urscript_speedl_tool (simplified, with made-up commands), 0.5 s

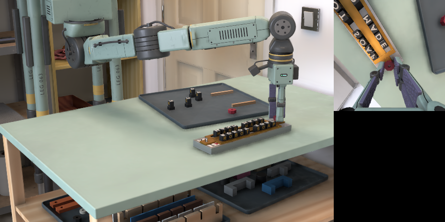R 299 488 1465, 0 100 0, -4 0 100, 23. Base. Camera 534, -1 31 95, 100 2 0

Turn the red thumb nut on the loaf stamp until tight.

speedl(in_tool([0.002, 0.000, -0.002, 0.00, 0.00, 0.00]), a=5)
rq_move(175)
set_base([0.000, 0.000, 0.000])
